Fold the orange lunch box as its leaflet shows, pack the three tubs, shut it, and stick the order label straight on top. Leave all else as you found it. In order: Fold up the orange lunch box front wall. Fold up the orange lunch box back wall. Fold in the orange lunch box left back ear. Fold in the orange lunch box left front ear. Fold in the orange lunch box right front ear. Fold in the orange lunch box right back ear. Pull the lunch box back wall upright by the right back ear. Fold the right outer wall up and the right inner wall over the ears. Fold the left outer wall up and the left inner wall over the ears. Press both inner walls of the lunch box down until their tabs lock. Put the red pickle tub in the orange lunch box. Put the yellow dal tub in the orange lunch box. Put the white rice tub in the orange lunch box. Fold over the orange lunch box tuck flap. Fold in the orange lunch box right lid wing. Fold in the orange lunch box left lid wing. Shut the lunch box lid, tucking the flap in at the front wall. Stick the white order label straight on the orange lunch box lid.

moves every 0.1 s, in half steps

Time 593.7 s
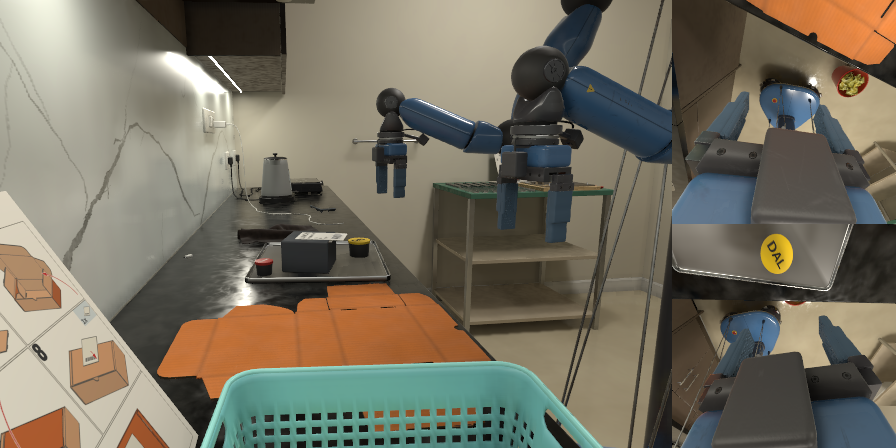C511 R534537549500600500468500595094e610501542 L573537421500600500468500595094e648503432

hold
R509502486502494508500 L497504486502500504500
R522504463503482520500 L492508461505498512500
R540504438503472522500 L488514435507496522500
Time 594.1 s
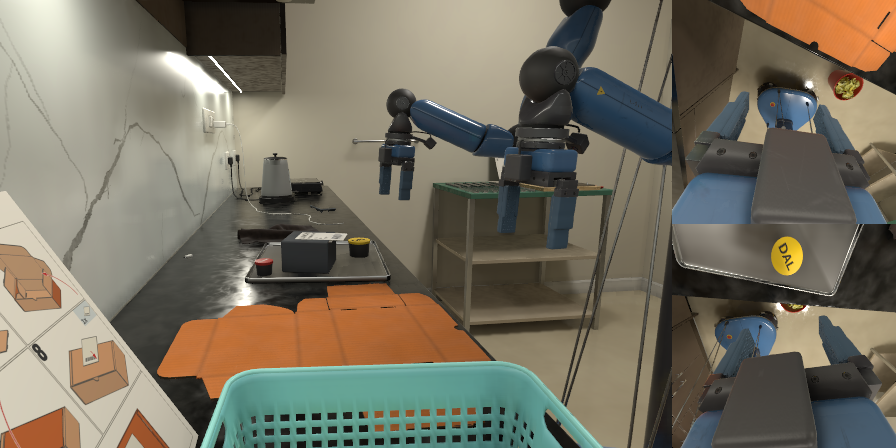C511 R536538545493600501462496592094e617504540 L572538417496600502467497594094e650503430

R553502421503464514500 L483518417508496529500
R555504413504458506500 L481520407510496531500
R553508411504458504500 L479520405512494533460
R553510413504458500500 L477520407510494533460
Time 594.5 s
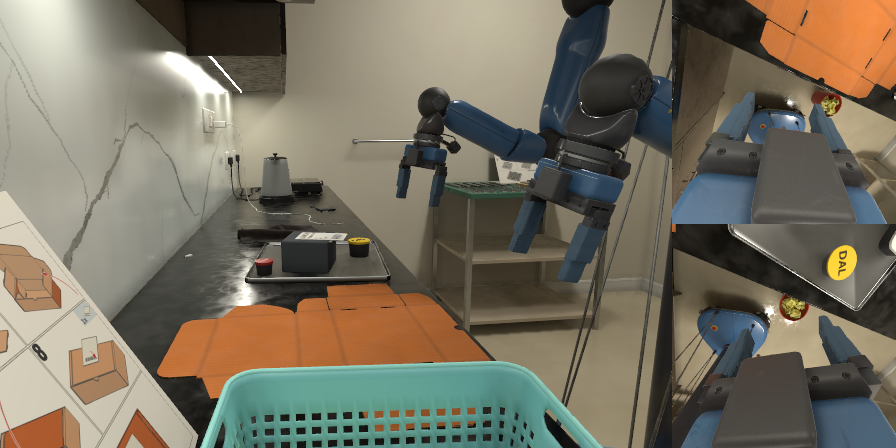C511 R549539524485599500434489574094e631508537 L567543395470595511466479592073e654504424

R553510413504458496500 L477518407510496533460
R553508413504458496500 L481514419508496529460
R555508411504458500500 L486512437505496522460
R557508411504458500500 L492506461503498514463
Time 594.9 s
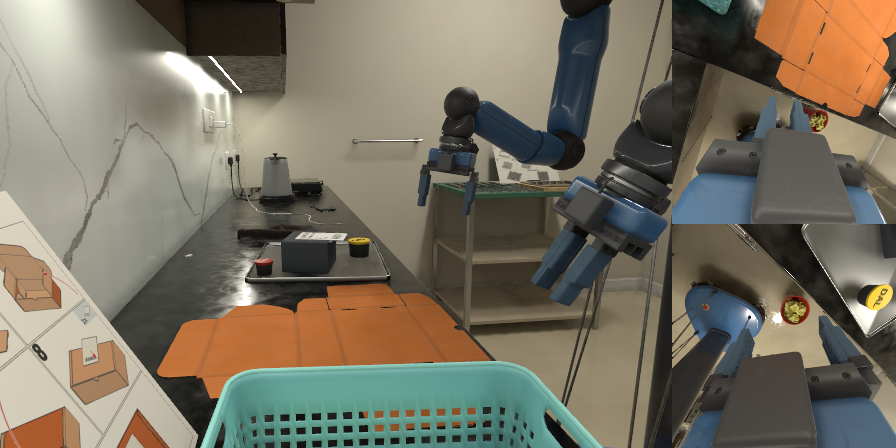C511 R561541504486599500414487549094e638509535 L563546379453587515469468589015e655503418

R555506411504458496500
R553508411504458496500
R553508411502456500476
R555508411500456504500
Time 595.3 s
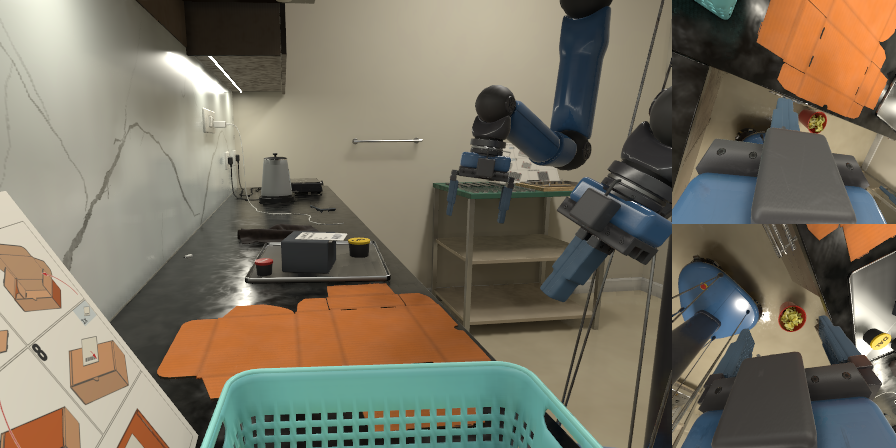C511 R573542485486599499402486517094e640509533 L563546379452586515469467589000e655503417

R555508409500458504500 L500500500
R555508409500458504500
R555508407500458506500
R555508407500456506500
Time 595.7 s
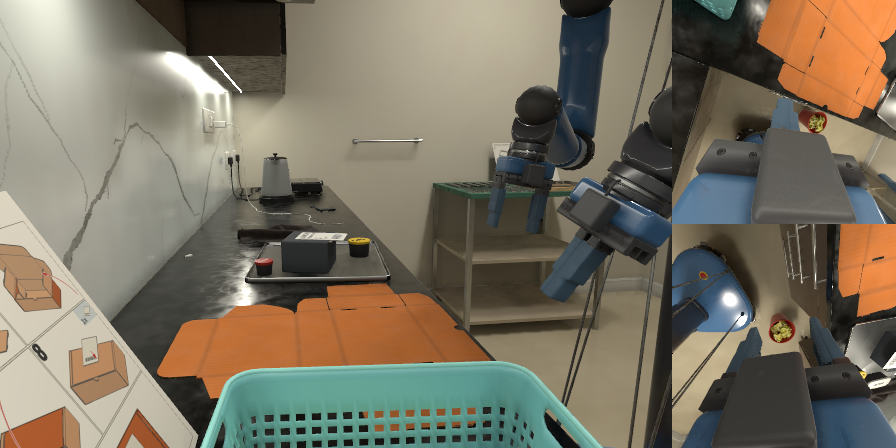C511 R585544464482598494403482485070e641509530 L563546378452586515469467589000e655503417

R553506409500456504500
R555506409498458504500
R555506407498458506500
R555508407498456506500
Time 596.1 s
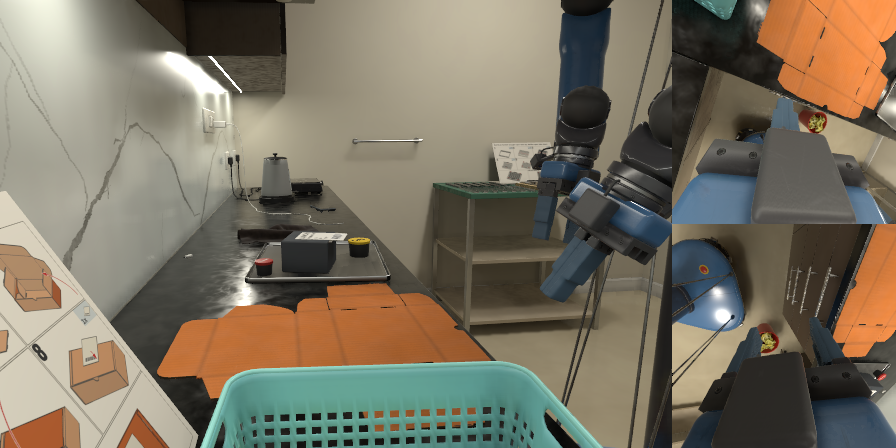C511 R597546444481597488414477454070e640508523 L563546379452586515469467589000e655503417

R555506407498456506500
R549506421500464504500
R538504438500472504500
R522502461498482502500
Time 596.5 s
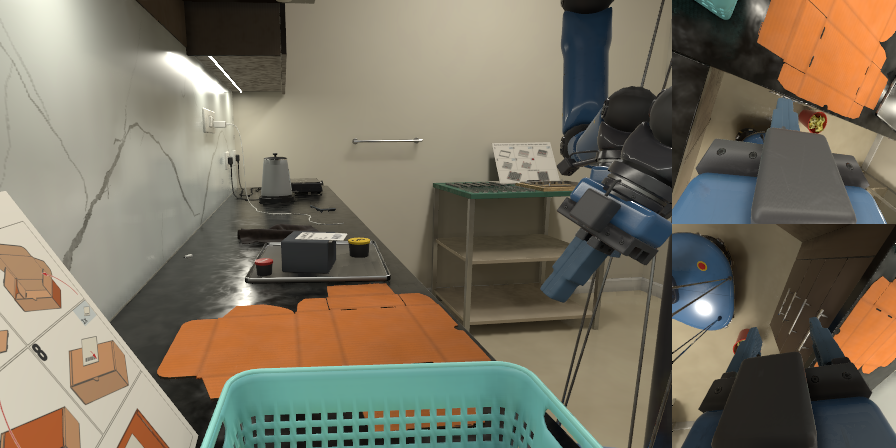C511 R606547430481597484428475436070e640506514 L563546378452586515469467589000e655503417

hold
hold
hold
hold
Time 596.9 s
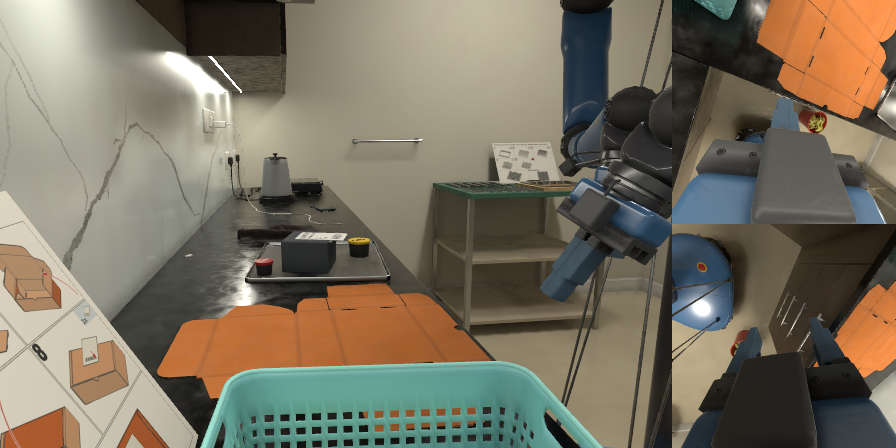C511 R607547428481597482430474434070e640505514 L563546379452586515469467589000e655503417

B500501499
B501505492
B503512481
R500500498 B505520468
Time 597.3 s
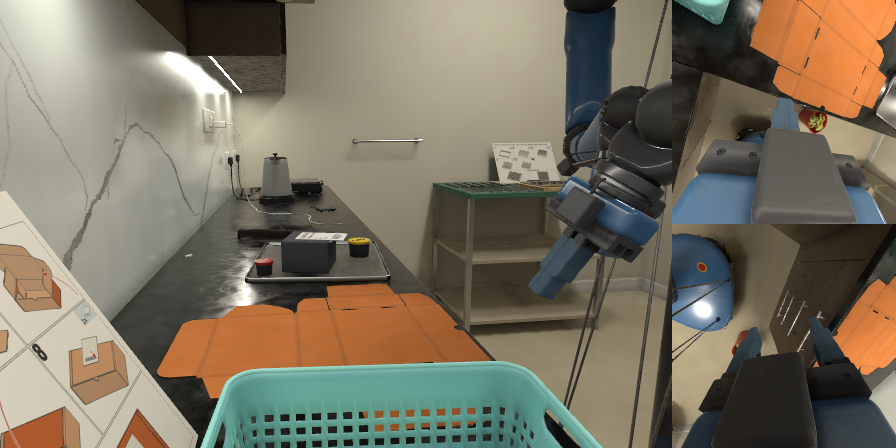C511 R605547428481597483427474437070e641505512 L559546381452586517473467590000e653503415

B507527456
B509533446
B510539438
B511543432
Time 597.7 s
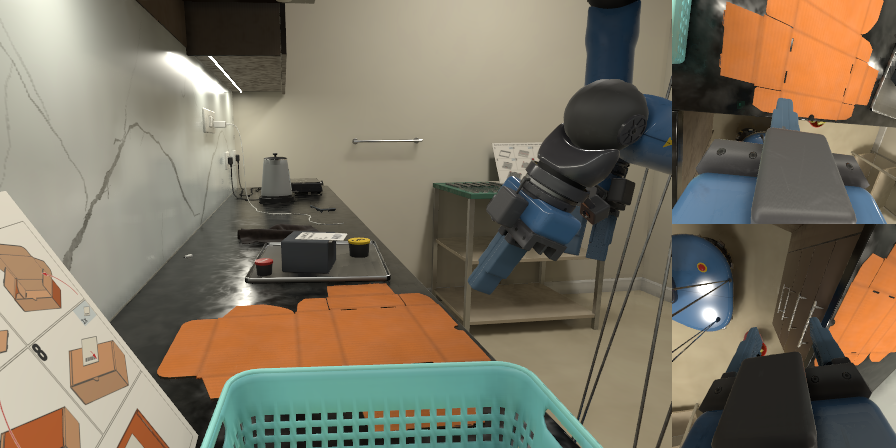C511 R595547426478597486417474450070e645505504 L541546387456586525489467594000e642503406

B512544428
B513544426
B513544427
B512543430
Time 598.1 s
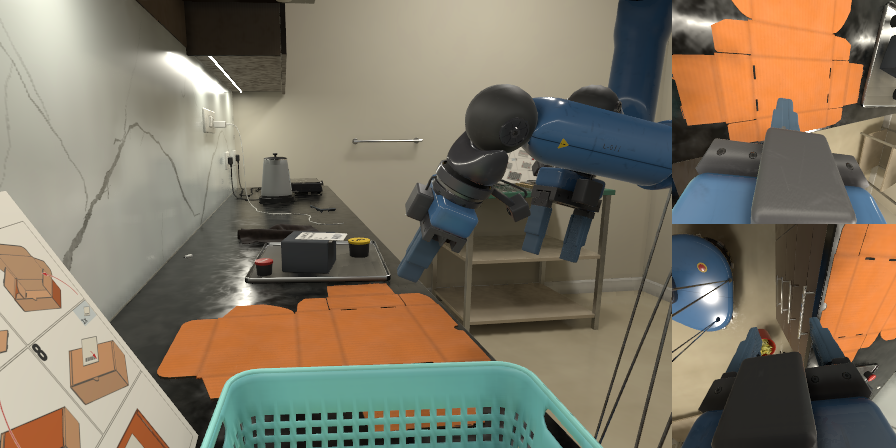C511 R584547427476597491409474468070e649505492 L523546400462586533508467594000e623503397

B511539436
B509534443
B507529452
B505522464
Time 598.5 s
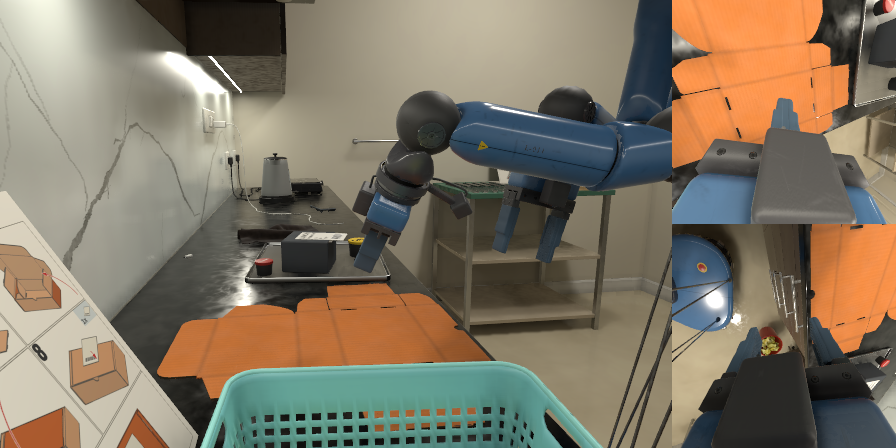C511 R573547429475597496404474486070e649505482 L508546414469586540525467591000e608503394

B503515477
B501507489
hold
hold
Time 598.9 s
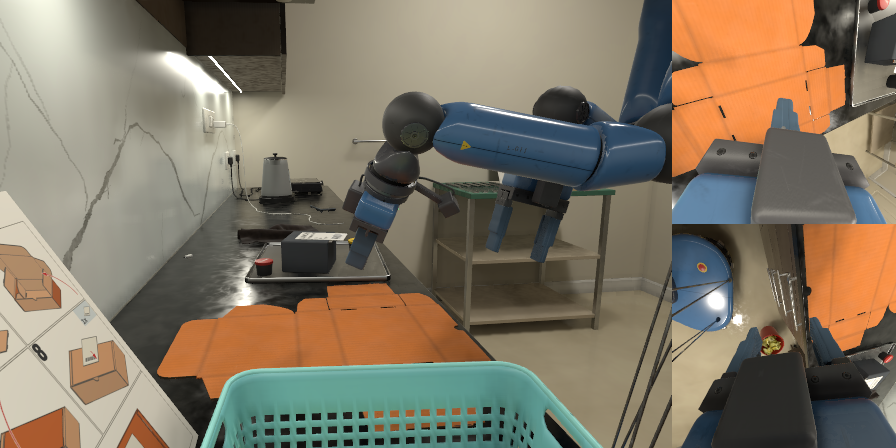C511 R572547430474597497404474488070e649505480 L507546417470586541528467590000e604503393

hold
hold
hold
hold
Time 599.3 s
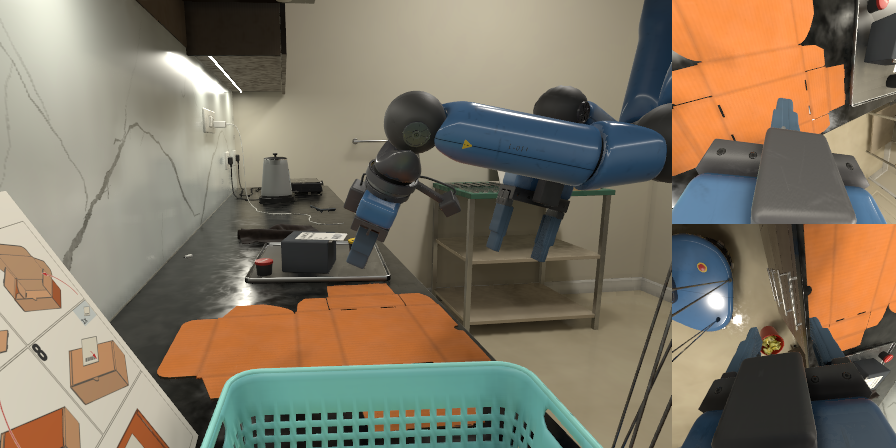C511 R572547431474597497404474488070e650505480 L507546417470586541528467590000e604503393

R500508500e500508500 L500508500e500508500
R502522500e500524500 L502522500e500524500
R502536502e500538500 L502536502e500538500
R500542502e500542500 L500540500e500542500
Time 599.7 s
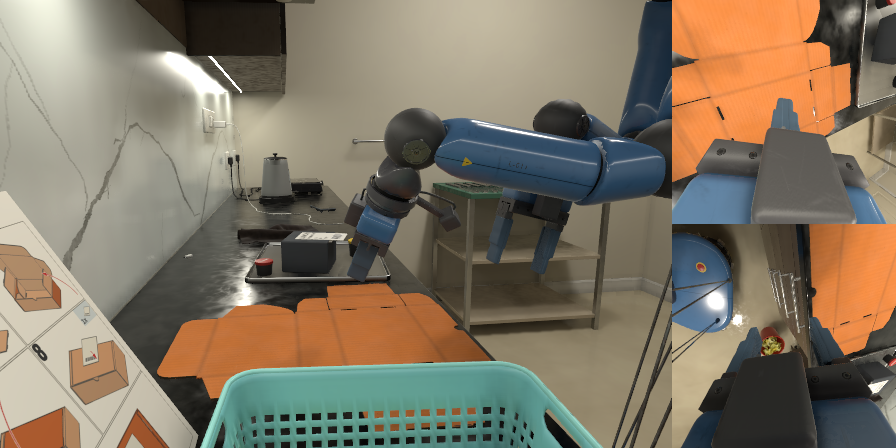C511 R572554431474597497404474488070e650510480 L507552417470586541528467590000e604507393

R498538500e500540500 L498538500e500540500
R500526498e500528500 L498526500e500528500
Re500512500 Le500512500
hold
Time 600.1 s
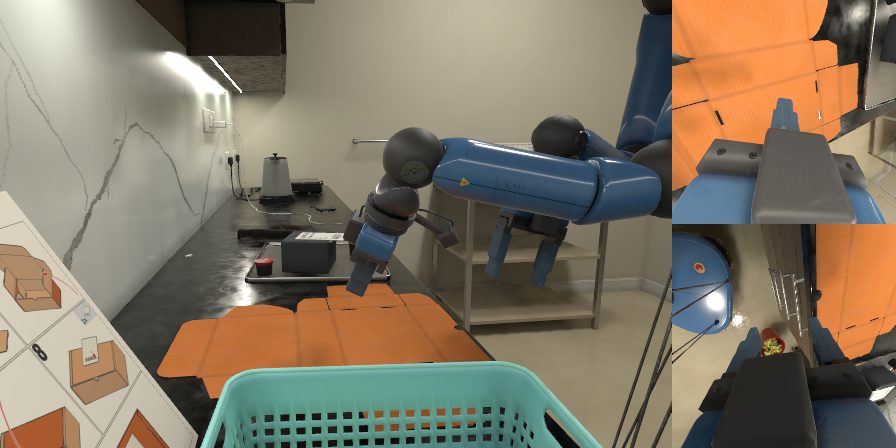C511 R572558430474597497404474488070e649516480 L506557417470586541528467590000e604514393

hold
hold
hold
hold
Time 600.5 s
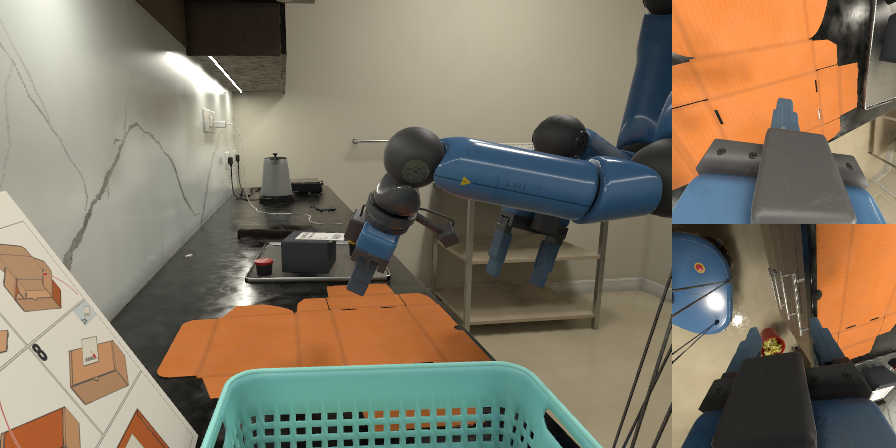C511 R572558430474597497404474488070e650516480 L507557417470586541528467590000e604513393

hold
R500500500
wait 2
R475500509
R449500517
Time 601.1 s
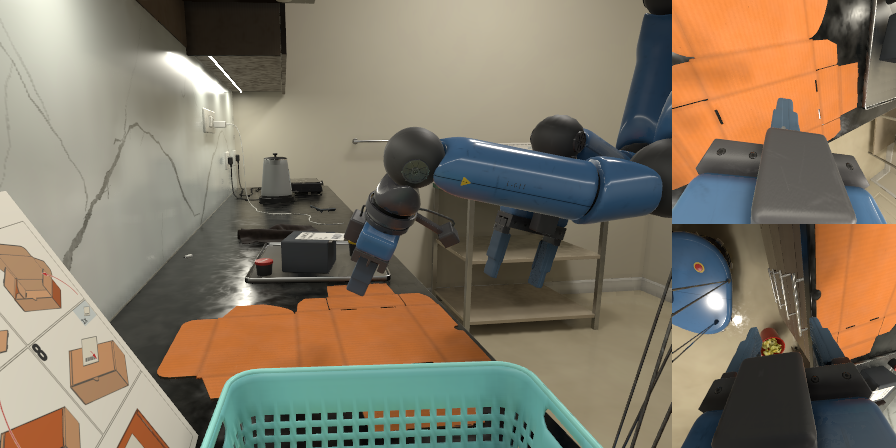C511 R571558431474597497404474488070e648516479 L507557417470586541528467590000e604513393

R427498524
R418498527
R429498524
R449498517
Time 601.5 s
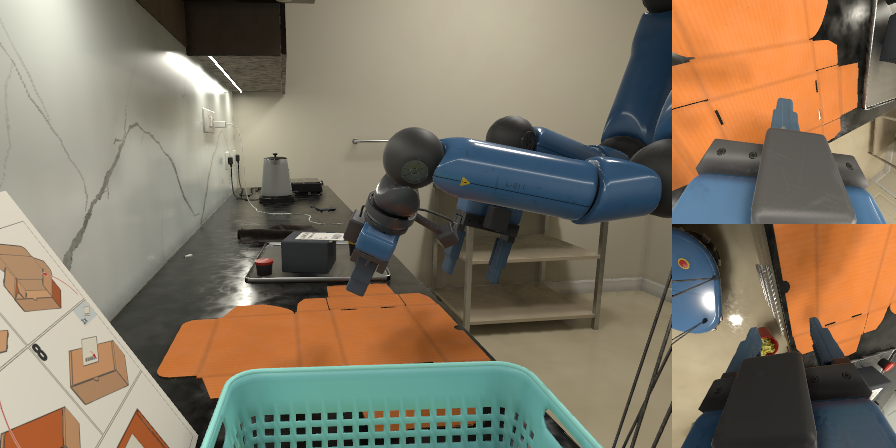C511 R554558437475597497404475488070e638512477 L506557417470586541528467590000e604513393

R473498509
hold
hold
hold
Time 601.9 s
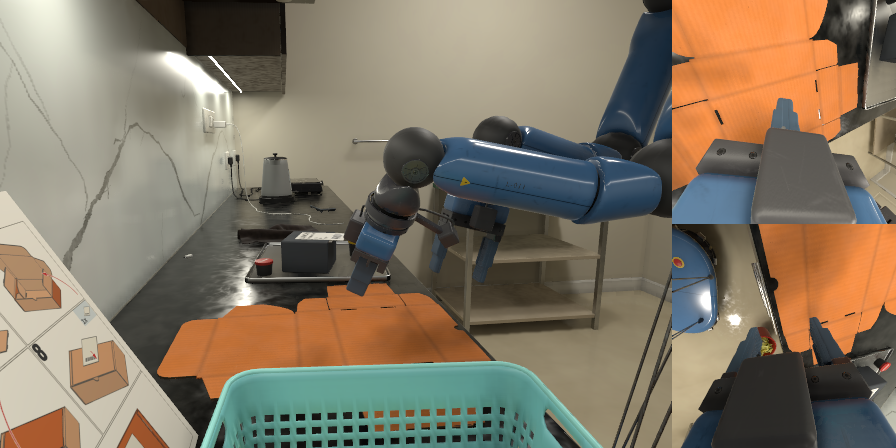C511 R550558438474597497404474488070e635511477 L507557417470586541528467590000e604513393

R502504500500500502500 L498516508500506498500
R504508500500500504500 L495532518500512496500
R506512500500500506500 L493546526502516494500
R508514500500500508500 L492554528502520492500
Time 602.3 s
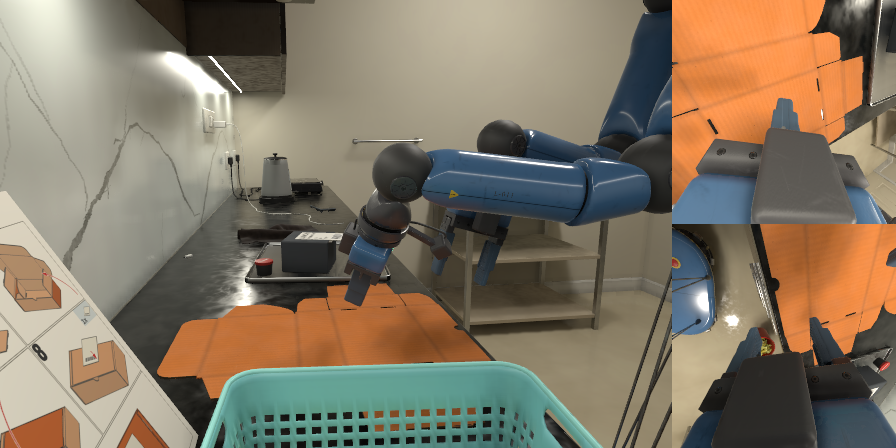C511 R551560438472596497405472488070e637512478 L506563421476587544534465587000e600512394

R508514500500500508500 L497552520502518492500
R508514500500500508500 L502546508502514494500
R508514500500500508500 L504536502500508498500
R508516500500500506500 L504524500
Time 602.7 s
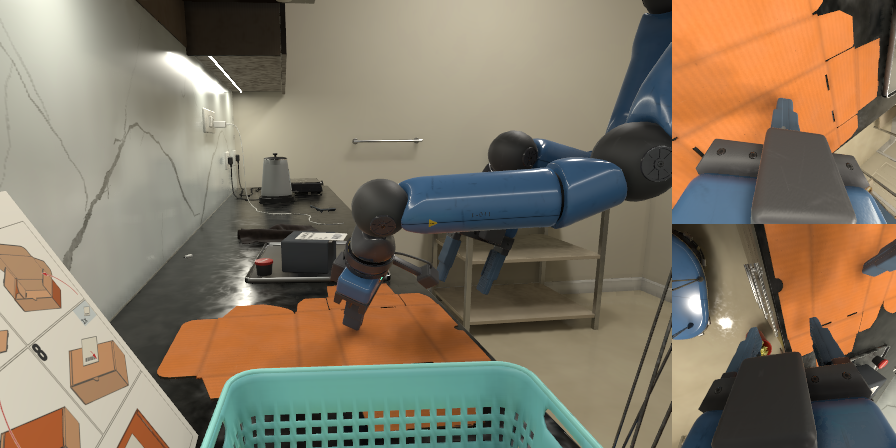C511 R553563438466594496407466489070e642514479 L505574424485587547542463583000e593508394

R508514500498500508500 L514514501500500500500
R508516500498500508500 L528510504
R506516500500500506500 L546510505
R506514500500500506500 L554510507
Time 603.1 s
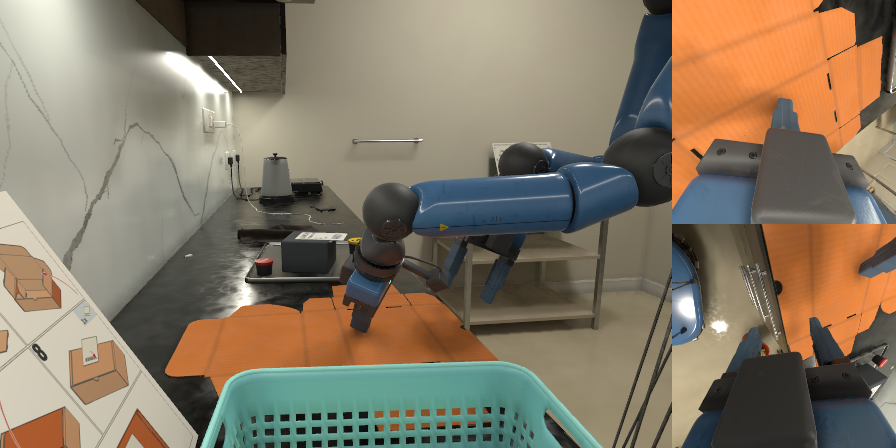C511 R554566438461592495409461489070e646515481 L510574424484587547543463583000e598511394

R506512500500500506500 L550510507
R504506500500500506500 L540510506
R502502500 L524510503
R500502500
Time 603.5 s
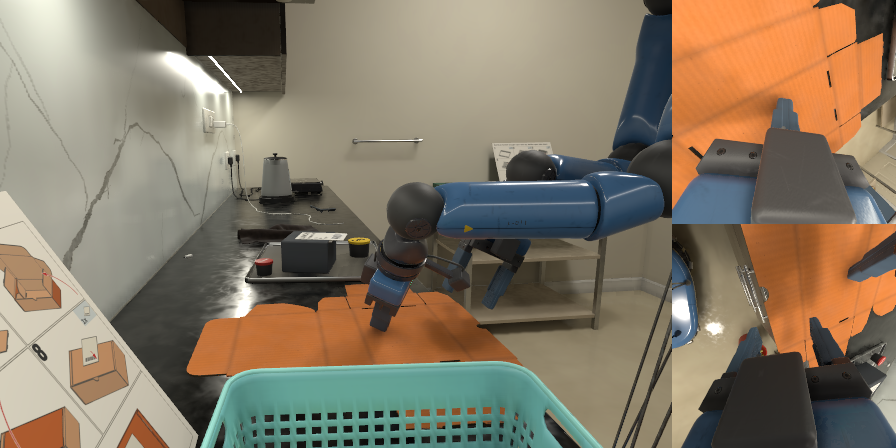C511 R555568438458590495410457489070e648516482 L516574425484587547543463583000e605514394

hold
hold
R484536499 L506506500
R470568498500500500497 L506504500
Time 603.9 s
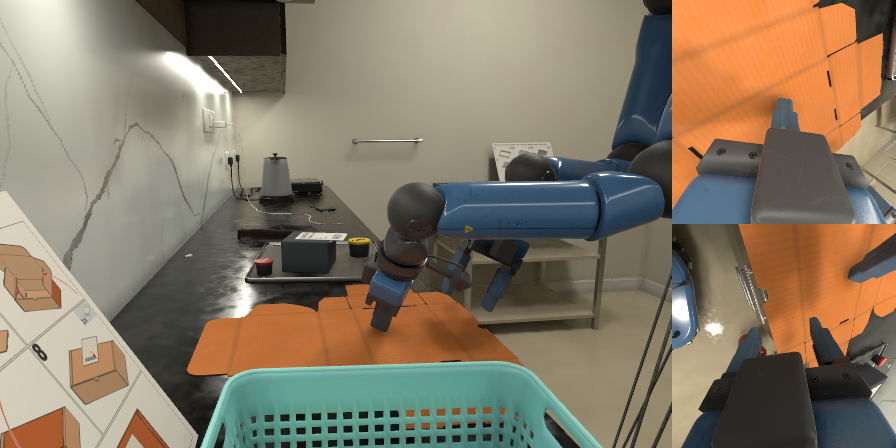C511 R555569438458590495410457489070e647516482 L516574425484587547543463583000e605514394

R470550498 L506504502
R478514497
R488490497
R498480502
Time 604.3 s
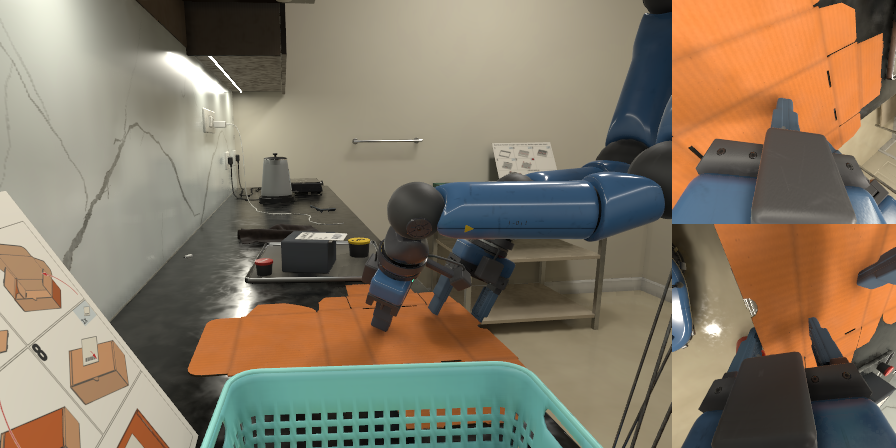C511 R549578437458590495410457489067e643514480 L517574425484587547542463583000e605514394

R502472502500500500479 L504504500
R500468500500500500465
R490462497
R480462495498500502488
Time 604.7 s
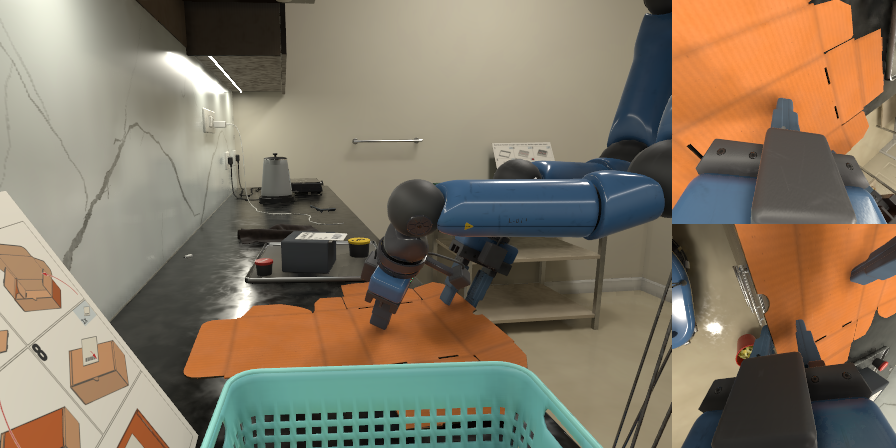C511 R550572438459591495410458489034e644515480 L516573425484587547543463583000e605514394

R468466494
R458472492500500502500 L510512503
R456480492500500498500
R462492492500502494500
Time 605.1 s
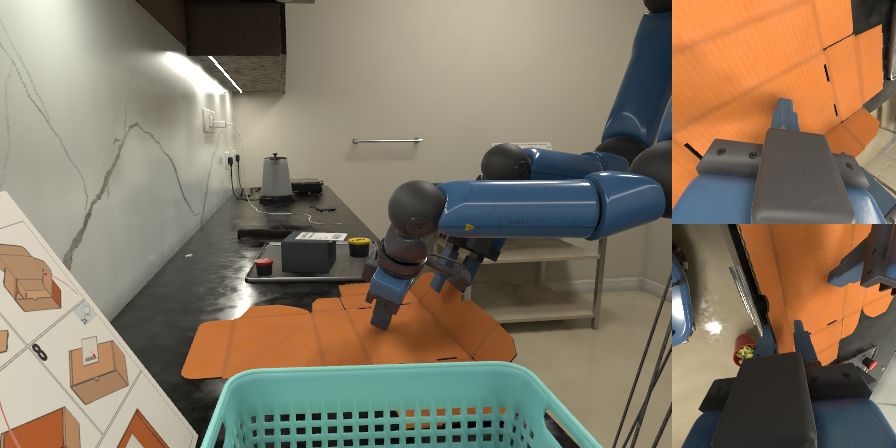C511 R544565437460592495409460488028e638512478 L517574425484587547543463583000e605514394

R472512494501502486500
R482528497503500478495
R494536500504500468500
R506546500504500462492
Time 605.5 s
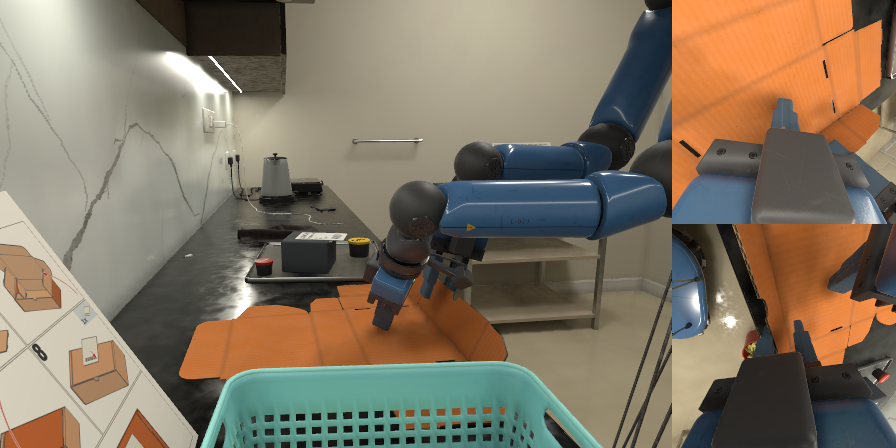C511 R541568436472596497405472488028e626505474 L517574425484587547543463583000e605514394

R502544500506500462500
R494534500506502466500
R500534502503502476490
R500536504501502488490
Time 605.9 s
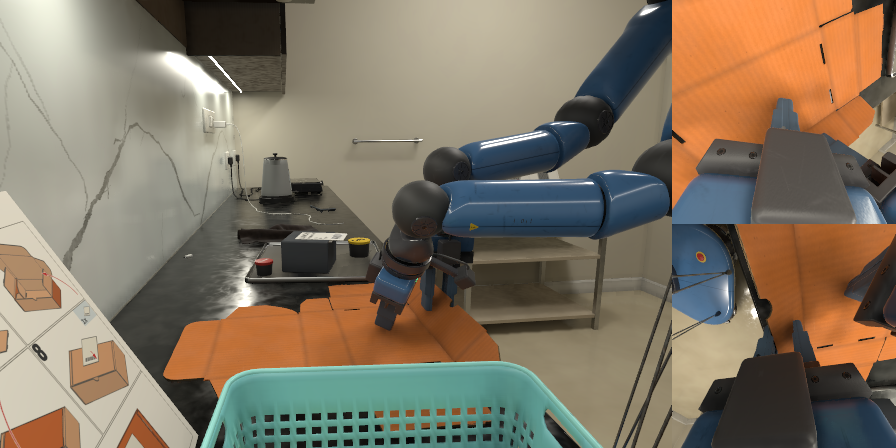C511 R542572436496600500401496487026e613494469 L518574425484587547543463583000e605514394

R502536504500502492490
R502536504500502492490
hold
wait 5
L488508497
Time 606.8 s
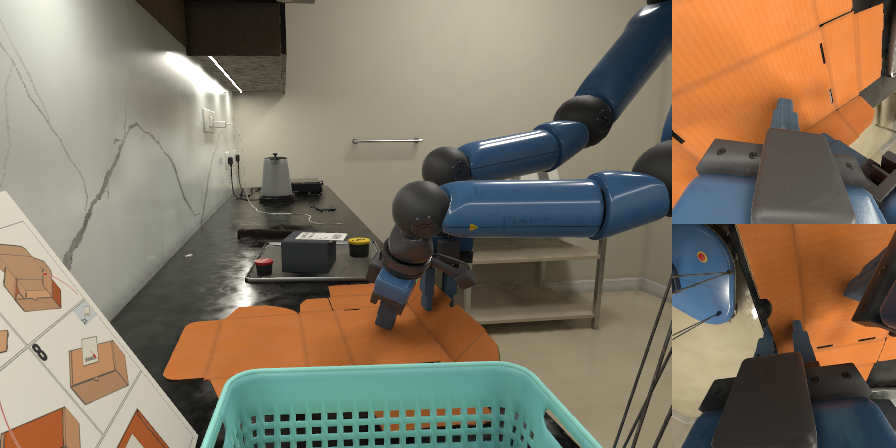C511 R542572436497600500401497487026e613494469 L518574425485587547542463583000e605514394

L486510499
L482512499
hold
hold
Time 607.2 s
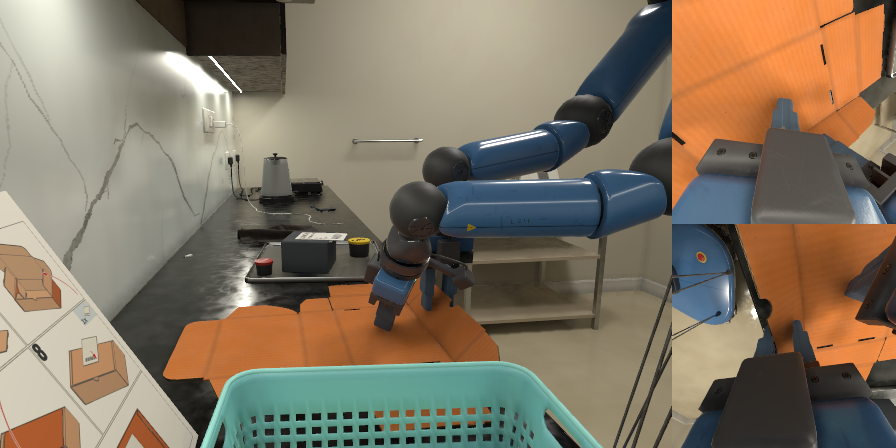C511 R542572436496600500401496487026e613494469 L518574425485587547542463583000e604514394

hold
R502534504500500492516
R502516502
R504498502 L486508497
R506500502 L488498497
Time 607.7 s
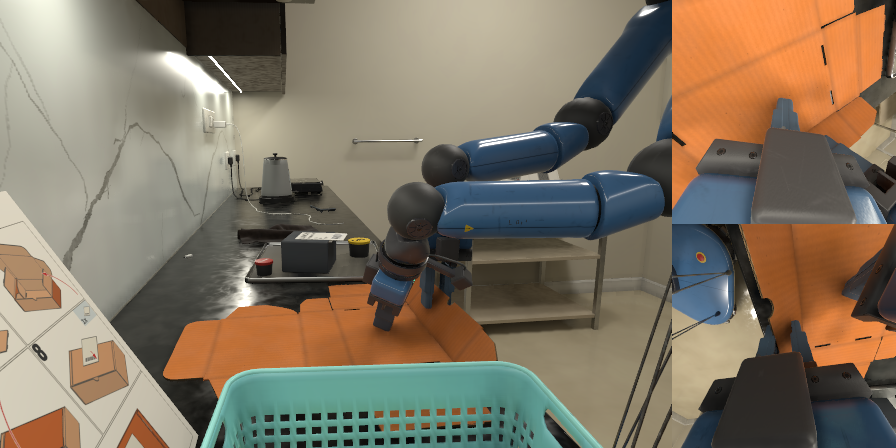C511 R542571436497600499401497487024e614495469 L517574425486587547542462582000e604514394

R506502500502502496526 L488490497
R498496498499500512500 L474490497
R500496500496498528500 L458492496500498502500
R500496504494498538500 L456496494
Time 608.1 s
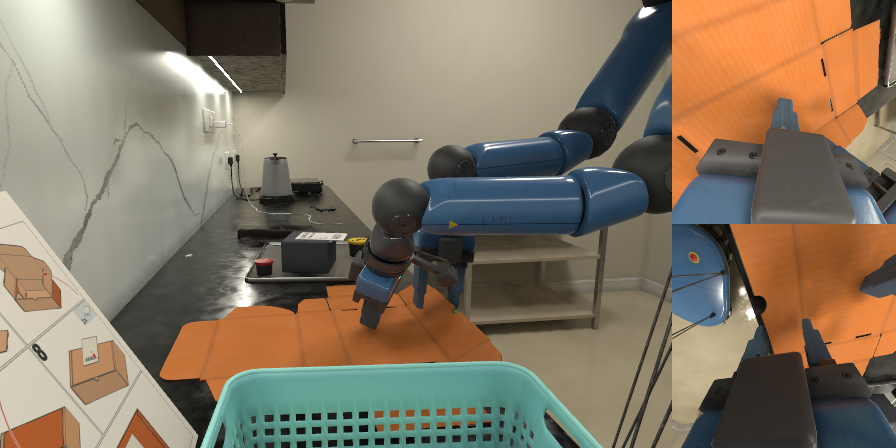C511 R541571436488599499402488487050e620501471 L511573424485587547542462583000e599512394

R498496504494500542500 L462502494500496500500
R496496502494500540500 L476516497
R498496502494498534500 L494528500
R508498502497498520500 L512520501
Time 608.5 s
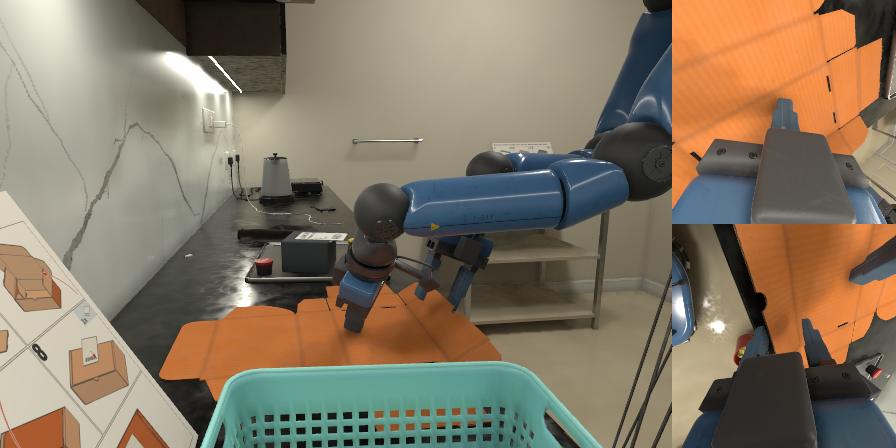C511 R541569437460592494409460487050e635511477 L506575424484587547540462583000e593508394

R516502503 L526518501
R524502503 L542518504
R530502504 L552518507
R528502504 L552518509
